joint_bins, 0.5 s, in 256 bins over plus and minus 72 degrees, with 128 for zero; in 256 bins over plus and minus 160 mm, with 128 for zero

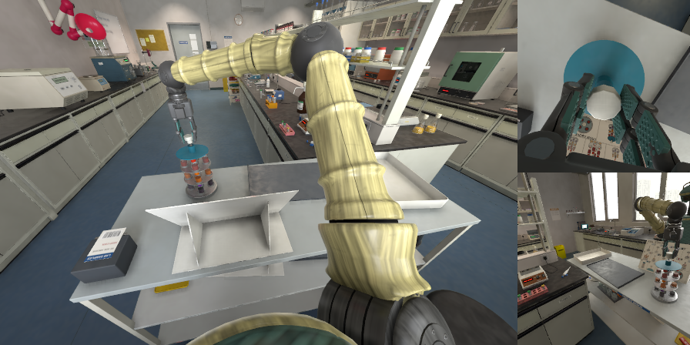R joints 134 29 44 80 -49 -80 -125, 848 -227 299, 0 0 -100, -41 -91 0, 37. Torso joints 593. Base. Head -37 36. Camera 120 -53 608, 65 -49 -59, -60 -80 0

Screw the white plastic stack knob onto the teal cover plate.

128 128 128 129 128 129 128 59 128 128 128 128 128 128
